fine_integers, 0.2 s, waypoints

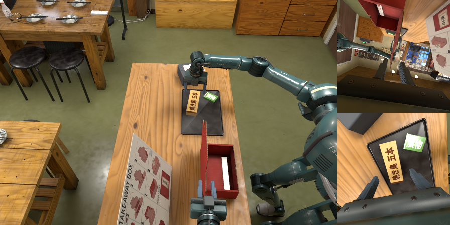R 582 -415 962, -1 0 -100, -98 18 1, 85. L 580 165 1085, -6 -97 -24, 100 -6 0, 32. Base. Camera 703 553 1940, 1 -64 -77, -100 -1 0
58177,-41528,96197,20064,-24031,-109,8541,57968,16546,108464,14358,13554,-11244,3248,0,0,0

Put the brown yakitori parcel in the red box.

58216,-41563,96220,20084,-24038,4,8541,57935,16523,108483,14361,13549,-11248,3248,-5,-14,0
